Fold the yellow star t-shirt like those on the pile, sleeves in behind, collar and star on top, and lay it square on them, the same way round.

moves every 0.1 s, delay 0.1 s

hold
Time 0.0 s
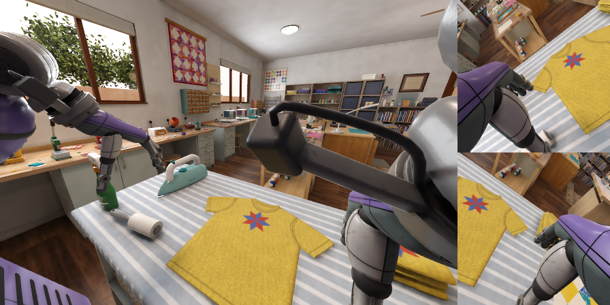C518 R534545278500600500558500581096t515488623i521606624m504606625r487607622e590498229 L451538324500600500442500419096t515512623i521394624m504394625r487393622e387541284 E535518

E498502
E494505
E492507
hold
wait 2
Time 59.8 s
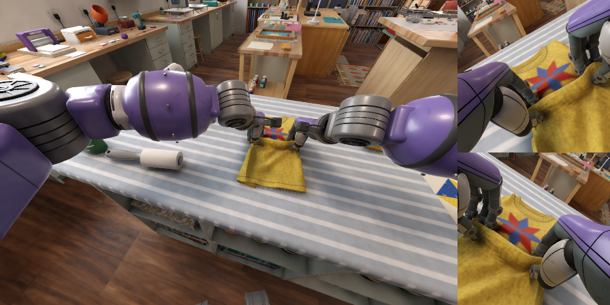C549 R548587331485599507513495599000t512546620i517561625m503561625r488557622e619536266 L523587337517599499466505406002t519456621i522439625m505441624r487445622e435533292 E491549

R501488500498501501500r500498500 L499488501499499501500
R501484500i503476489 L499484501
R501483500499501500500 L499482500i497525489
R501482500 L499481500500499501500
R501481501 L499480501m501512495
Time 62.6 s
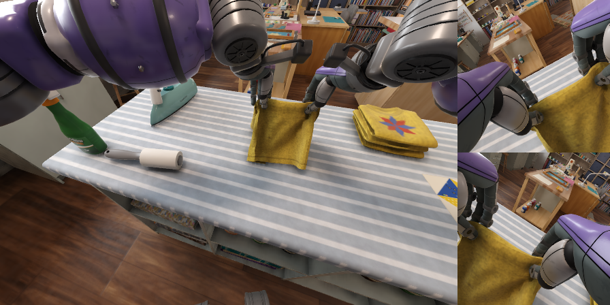C549 R549553331488598516516486598000t511546620i517561625m502561625r488555622e617528268 L523553337518598509470514406001t518456622i521439626m504442625r487448622e434515290 E491549

R500481502503500499500e499492502 L500481502503500499500
R501479503503500499500 L500479502503500499500
R501480503503500499500 L500479502503500499500
R501479503504500500500 L501479503503500500500
R501479503504500500500 L501480504504500500500
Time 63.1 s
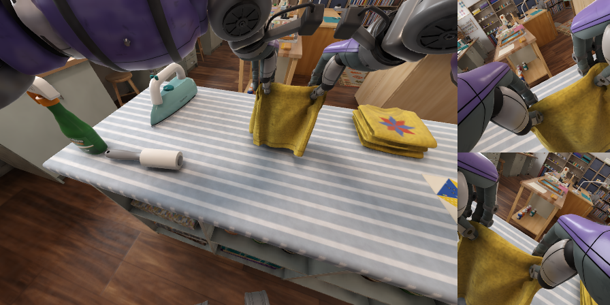C549 R549543332490597521517481597000t511546620i517561625m502561625r488555622e616525270 L523543339520597514470520407001t518456622i521439626m504442625r487448622e433511289 E491549

R501479503504500499500 L501479504504500499500
R501480504504500499500 L500480504504499499500
R501481505504500499500 L500481504504499499500t503467480
R501483505504500499500 L501483504504500499500
R501484504504500499500 L501484505505500499500e500491497
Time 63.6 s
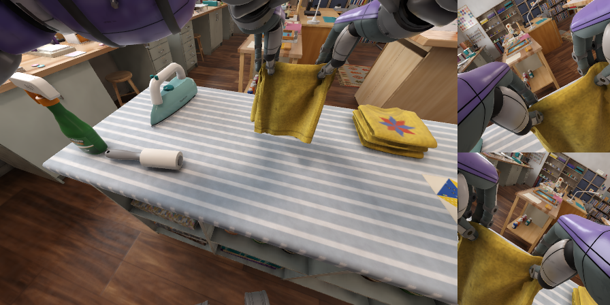C549 R549533334491596528516474595000t511546620i517561625m502561625r488555622e615523272 L524533341521596521471526408001t518456622i521439626m504442625r487448622e434507288 E491549

R501485504504500499500 L501485505504500499500
R502486504504500499500 L501487504504500499500
R502488504504500499500 L501489504503500499500i498528487
R501491503503500499500 L501491503503500499500
R500495502 L500494502m501514493
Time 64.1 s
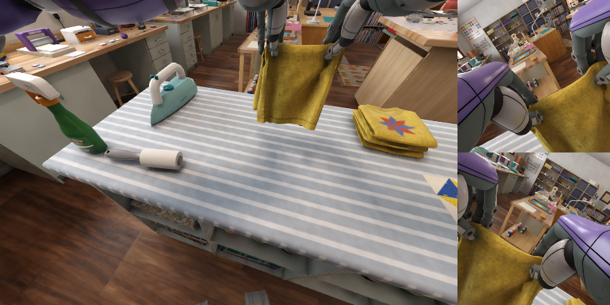C549 R550525337493594534516467593000t511546620i517561625m502561625r488555622e614521273 L524525343523594527471533410001t518456622i521439626m504442626r487448622e435504287 E491549

hold
hold
hold
hold
hold
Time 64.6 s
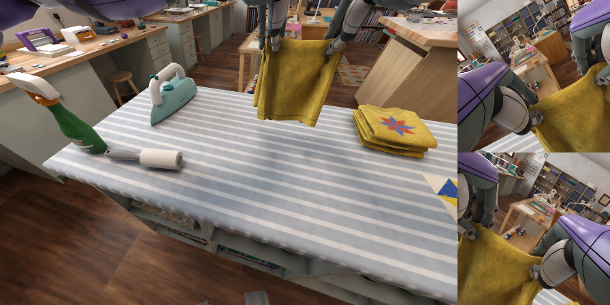C549 R550524337493593536515466593000t511546620i517561625m502561625r488555622e614521274 L525524344523593529471535411001t519456622i522439626m504442626r487448622e435503287 E491549

hold
hold
hold
hold
hold
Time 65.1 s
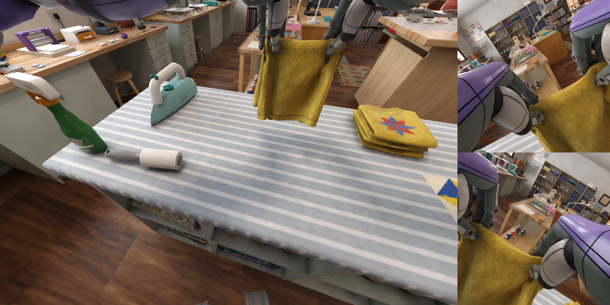C549 R550524337493593536515466593000t511546620i517561625m502561625r488555622e614521274 L525524344523593528471534411001t519456622i522439626m504442626r487448622e435503287 E491549

hold
hold
hold
hold
hold
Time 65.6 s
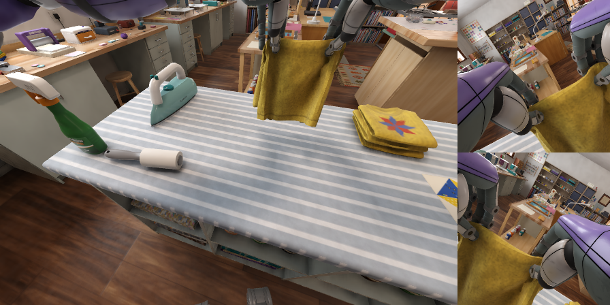C549 R550524337493593536515466593000t511546620i517561625m502561625r488555622e614521274 L525524344523593528471534411001t519456622i522439626m504442626r487448622e435503287 E491549

B500498496
B500493487
B500486474
B501479461
B501474450
